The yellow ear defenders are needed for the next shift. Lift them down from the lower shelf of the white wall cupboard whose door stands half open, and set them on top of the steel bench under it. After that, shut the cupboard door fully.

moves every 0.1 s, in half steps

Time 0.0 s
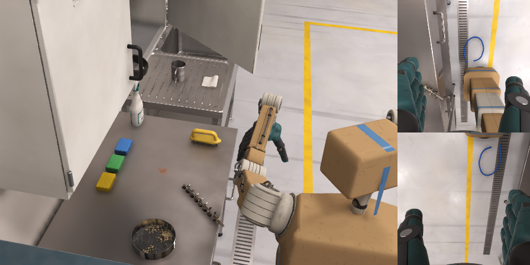C538 R701813600500600500402500518156t500404681i543593684m514593684r486593684l457593684e696775520 L580814619499600500598500482156t500597680i543407683m514407683r486407683l457407683e557777545

R499496494 L499496496t500499500i500501500m500501500r500501500l500501500
R499496496 L498496498502502502500t500494500i500506500m500506500r500506500l500506500
L492494502504506501500t500488500i500512500m500512500r500512500l500512500
L484488503507514505500t500488500i500512500m500512500r500512500l500512500
L475482507512522510500t500490500i500511500m500511500r500511500l500511500
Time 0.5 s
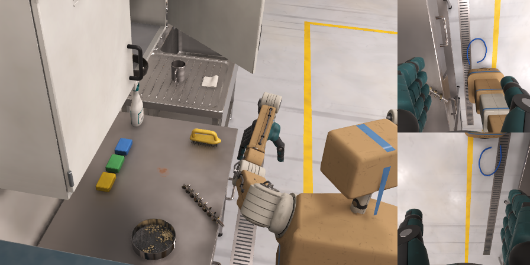C538 R701813600500600500402500518156t500404681i543593684m514593684r486593684l457593684e696775520 L578813620497600504597504475141t500585681i543419684m514419684r486419684l457419684e556778544

L466478511517532515500t500490499i500511500m500511500r500511500l500511500
L457474517520540518500t500490500i500511500m500511500r500511500l500511500
L449470519519544523500t500490500i500511500m500511500r500511500l500511500
L446466517520546527500t500490500i500511500m500511500r500511500l500511500
L444464518518546529500t500490500i500511500m500511500r500511500l500511500
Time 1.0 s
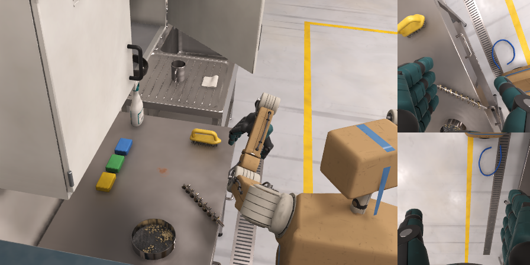C538 R701813600500600500402500518156t500404681i543593684m514593684r486593684l457593684e697775520 L565806626484595526576529442111t500572681i543436684m514436684r486436684l457436684e551783541

L444462516515546532500t500490500i500511500m500511500r500511500l500511500
L443460512511546534500t500490500i500511500m500511500r500511500l500511500
L443456510510544537500t500490500i500511500m500511500r500511500l500511500
L442454508506542538500t500490500i500511500m500511500r500511500l500511500
L444452506502540540500t500490500i500512500m500512500r500512500l500512500
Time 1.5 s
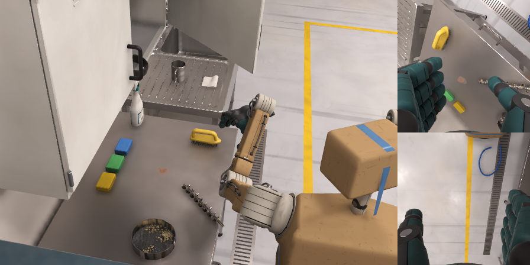C538 R701813600500600500402500518156t500404681i543593684m514593684r486593684l457593684e697775520 L549795631469584544532553421082t500559681i543452684m514452684r486452684l457452684e544786538

L444452504500538541500t500490500i500512500m500512500r500512500l500512500
L445450501498538541500t500489500i500512500m500512500r500512500l500512500
L445446499495538544500t500489499i500511499m500511499r500511499l500511499
L442444498491536545500t500489499i500506499m500506499r500506499l500506499
L444444495487534546500t500488500i500504500m500504500r500504500l500504500
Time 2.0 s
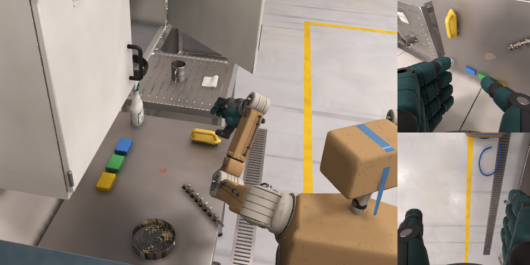C538 R701813600500600500402500518156t500404681i543593684m514593684r486593684l457593684e697775520 L533781632456572554480551416053t500546680i543467683m514467683r486467683l457467683e536785537

L444442495485532548500t500488500i500502500m500502500r500502500l500502500
L443438493483530548500t500498500
L445434491481530547500t500492498i500505499m500505499r500505499l500505499
L447432491477528548500t500495500i500501500m500501500r500501500l500501500
L447434489476526550500t500493499i500502500m500502500r500502500l500502500
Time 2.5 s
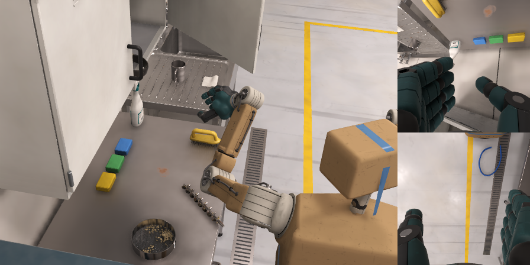C538 R701813600500600500402500518156t500404681i543593684m514593684r486593684l457593684e696775520 L518764631443559557440517422040t500536680i543470683m514470683r486470683l457470683e528781538

L449432488473524548500t500488497i500504499m500504499r500504499l500504499
L450430486471522547500t500499500i500499500m500499500r500499500l500499500
L452430485469520545500
L452428483465518546500i500497501m500497501r500497501l500497501
L453426481462516545500
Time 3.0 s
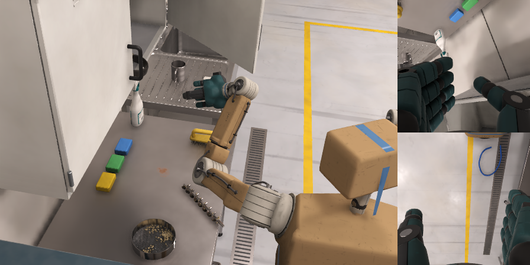C538 R701813600500600500402500518156t500404681i543593684m514593684r486593684l457593684e697775520 L504746628431549554428466439038t500533680i543469683m514469683r486469683l457469683e521772540

L455428481462514543500
L457428480460510541500
L459428480457508538500
L461424479454508534500
L463426477454506532500
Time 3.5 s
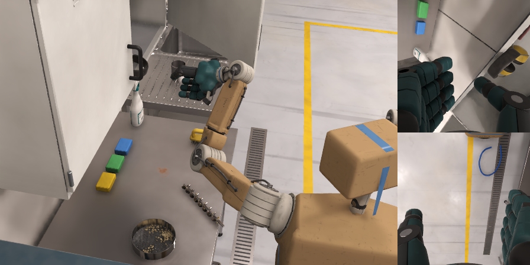C538 R701813600500600500402500518156t500404681i543593684m514593684r486593684l457593684e697775520 L491727624420542543443423470039t500534680i543469684m514469684r486469684l457469684e519761544

L464428475453504530500
L466432476450502527500
L473440477455500522500
L479452480464498516500
L487464484474498512500
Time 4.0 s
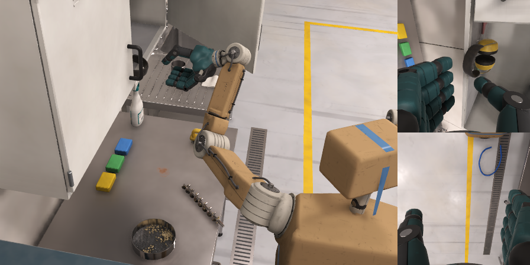C538 R701813600500600500402500518156t500404681i543593684m514593684r486593684l457593684e697775520 L483712619412540527460409505039t500534680i543469684m514469684r486469684l457469684e521748549

L492474489483500508500
L496486493493500504500
hold
hold
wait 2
L503494493
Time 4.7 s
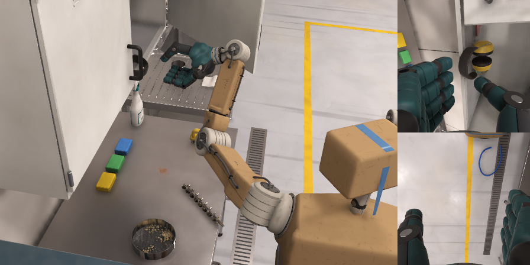C538 R701813600500600500402500518156t500404681i543593684m514593684r486593684l457593684e697775520 L482710618411539525462408511039t500534680i543469684m514469684r486469684l457469684e522746550

L504492491
hold
L503494493
hold
hold
L494496501499498496500
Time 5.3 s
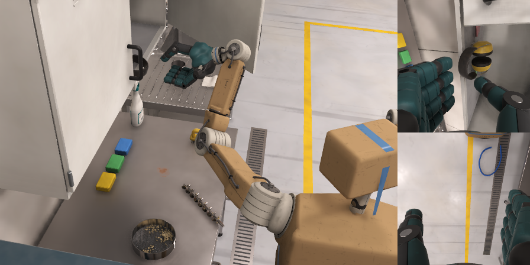C538 R701813600500600500402500518156t500404681i543593684m514593684r486593684l457593684e697775520 L482710618412540525462408511039t500534680i543469684m514469684r486469684l457469684e522746550

L483498508498496490500
L467502517496492480500
L454506524494490473500
L452506524494490471500
L453508520496490470500
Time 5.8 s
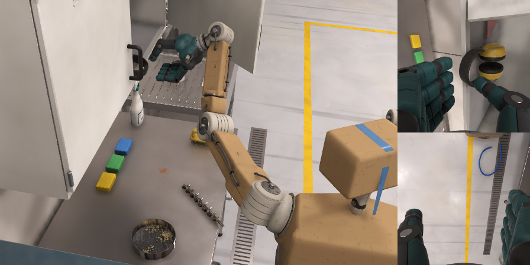C538 R700813600500600500402500518156t500404681i543593684m514593684r486593684l457593684e697775520 L471713624420559514442419511039t500534680i543469684m514469684r486469684l457469684e523730552

L460510514497492476500
L467514507499496484500i500502500m500502500r500502500l500502500
L474518501t500496501i500505500m500505500r500505500l500505500
L479520498502500498500
L485518497t500499500i500501500m500501500r500501500l500501500
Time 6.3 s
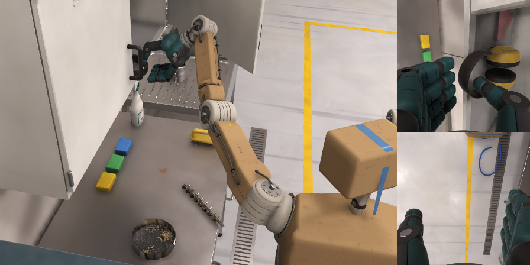C538 R701813600500600500402500518156t500404681i543593684m514593684r486593684l457593684e697775520 L462718628427568509433426509033t500531681i543473684m514473684r486473684l457473684e524717551

L491510494t500494498i500503499m500503499r500503499l500503499
Lt500498500i500501500m500501500r500501500l500501500
L502498489
hold
Li500501500m500501500r500501500l500501500
Lt500495500i500505500m500505500r500505500l500505500
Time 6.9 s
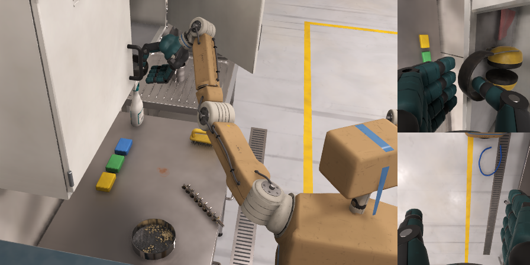C538 R701813600500600500402500518156t500404681i543593684m514593684r486593684l457593684e697775520 L461719628427567510433426509030t500529680i543474684m514474684r486474684l457474684e523718551

hold
Lt500495500i500505500m500505500r500505500l500505500
Lt500495500i500505500m500505500r500505500l500505500
Lt500495500i500505500m500505500r500505500l500505500
Lt500495500i500505500m500505500r500505500l500505500
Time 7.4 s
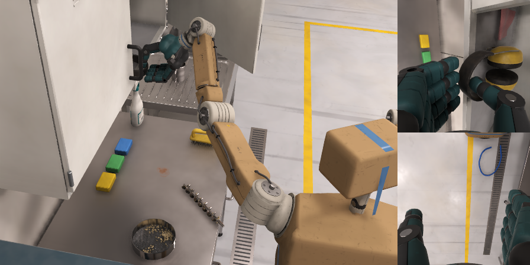C538 R701813600500600500402500518156t500404681i543593684m514593684r486593684l457593684e697775520 L461719628427567510433426509016t500523680i543482684m514482684r486482684l457482684e523718551

Lt500495500i500505500m500505500r500505500l500505500
Lt500501500i500505500m500501500r500501500l500505500
Lt500501500i500506500r500499500l500506500
hold
Li500506500l500506500
hold
Li500506499l500506499
Li500507499m500498499l500507499
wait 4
Lt500497499i500502499m500502499r500502499l500502499
Lt500490496i500505498m500505498r500505498l500505498
Lt500483493i500508497m500508497r500508497l500508497
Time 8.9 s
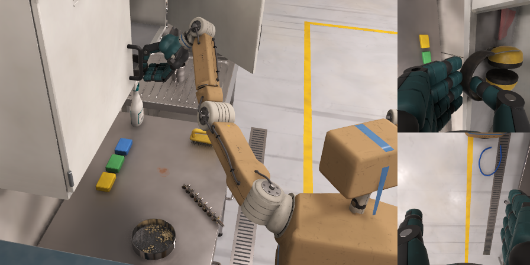C538 R701813600500600500402500518156t500404681i543593684m514593684r486593684l457593684e697775520 L461719628427567510433426509011t500523680i543487684m514487684r486487684l457487684e523718551

Lt500479491i500509496m500509496r500509496l500509496
hold
L504496491500500502500t500481492i500508497m500508497r500508497l500508497
hold
hold
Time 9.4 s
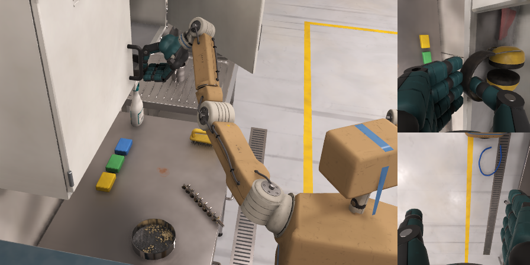C538 R701813600500600500402500518156t500404681i543593684m514593684r486593684l457593684e697775520 L461719628427568510433426510009t500522680i543487683m514487683r486487683l457487683e523718551

hold
hold
L504496489
hold
hold
L506490489
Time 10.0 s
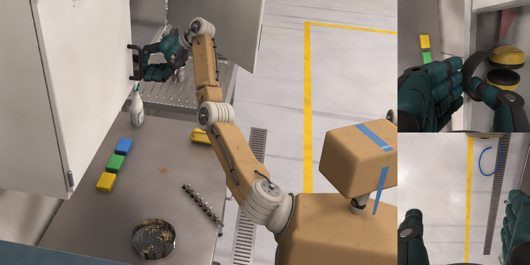C538 R701813600500600500402500518156t500404681i543593684m514593684r486593684l457593684e697775520 L461719628427568510433426510009t500522680i543487683m514487683r486487683l457487683e523718551

L510482488
L518470488
L522464487
L520468488
L514480489
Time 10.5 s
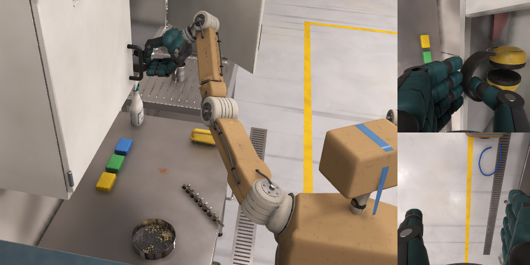C538 R701813600500600500402500518156t500404681i543593684m514593684r486593684l457593684e697775520 L465713627427568510433426510008t500522680i543487683m514487683r486487683l457487683e526713551

L508490490501500504500
hold
hold
hold
L512494491503500504500
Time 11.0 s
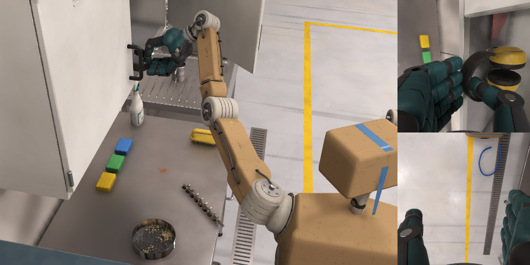C538 R700813600500600500402500518156t500404681i543593684m514593684r486593684l457593684e697775520 L465712627426567510434426510008t500522680i543487683m514487683r486487683l457487683e526713551

L523492493503502505500
L538494496504508509500
L547498500505512513500
L552504504506518519500
L552508504509522523500
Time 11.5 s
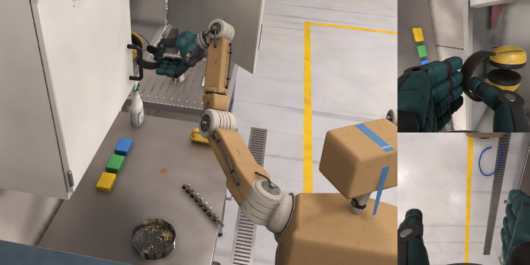C538 R701813600500600500402500518156t500404681i543593684m514593684r486593684l457593684e697775520 L476712629421558522444418513008t500521679i543487683m514487683r486487683l457487683e525727552

L549514502509524523500
L546520497507526523500
L547530492507526523500
L552540487506528521500
L553550481506526519500
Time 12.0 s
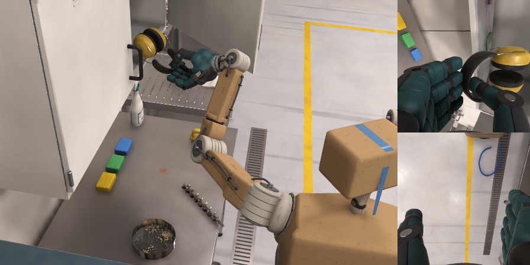C538 R701813600500600500402500518156t500404681i543593684m514593684r486593684l457593684e697775520 L489721628421540546465408519008t500521679i543487683m514487683r486487683l457487683e519753547

L552560475503524516500t500483494m500509496r500509496
L547572472502522510500
L541580469501518506500
L530588465498512500500
L519590465495508497500
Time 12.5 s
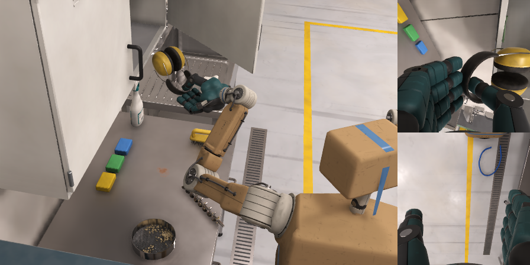C538 R701813600500600500402500518156t500404681i543593684m514593684r486593684l457593684e697775520 L500743620428535559474406523006t500519679i543487683m514487683r486487683l457487683e514776534

L510592469494502493500
L500592471494498489500
L494594471493496487500
L488592470491494486500
L482592471491492486500
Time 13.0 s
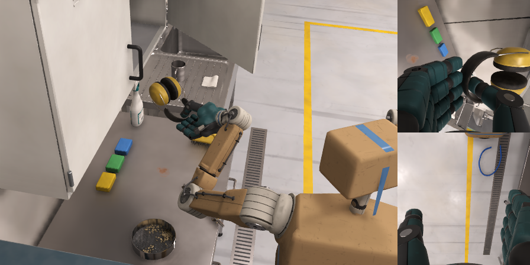C538 R701813600500600500402500518156t500404681i543593684m514593684r486593684l457593684e697775520 L498770613431547555463412529007t500520679i543487683m514487683r486487683l457487683e510788522

L478590472491490486500
L476590472489488484500
L476588472489488484500t500485495m500510496r500510496
L474590473489488484500
L474592473491488486500
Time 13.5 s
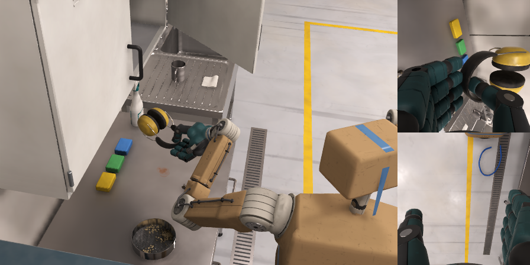C538 R701813600500600500402500518156t500404681i543593684m514593684r486593684l457593684e697775520 L491796607433562541447422533007t500520680i543487683m514487683r486487683l457487683e505792513

L474590475491488486500
L474590475490488484500
L475588477490488484500
L475588477491490486500
L477588476493490485500
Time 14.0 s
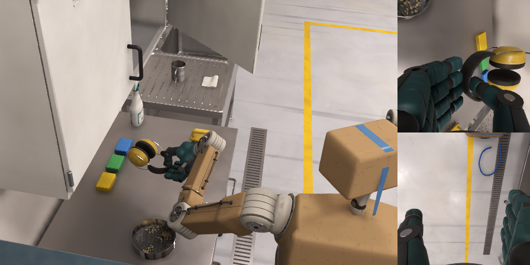C538 R701813600500600500402500518156t500404681i543593684m514593684r486593684l457593684e697775520 L484823601440575527432434533008t500521680i543487683m514487683r486487683l457487683e502795506

L477586476495488485500
L477588476495488485500
L479586480495490485500
L484582481495492487500
L489576484497494486500
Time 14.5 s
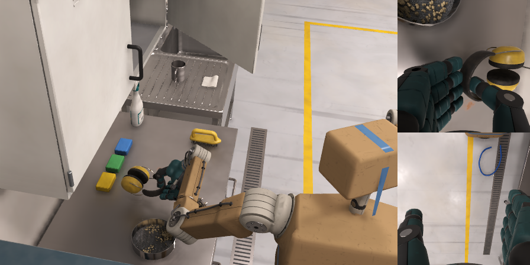C538 R701813600500600500402500518156t500404681i543593684m514593684r486593684l457593684e697775520 L478848596450585517420447529008t500521680i543487683m514487683r486487683l457487683e501797502

L493564487498496488500
L496552489498496492500
L498540492501498494500
L499528494501500496500
L501516494500500498500
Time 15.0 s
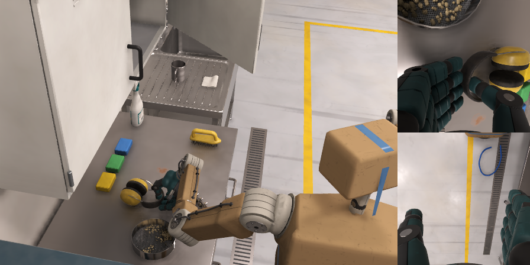C538 R701813600500600500402500518156t500404681i543593684m514593684r486593684l457593684e697775520 L476862594456589514416454528007t500521680i543488683m514488683r486488683l457488683e503798501

L501508496
L502502498
L501498496502500500500
hold
hold
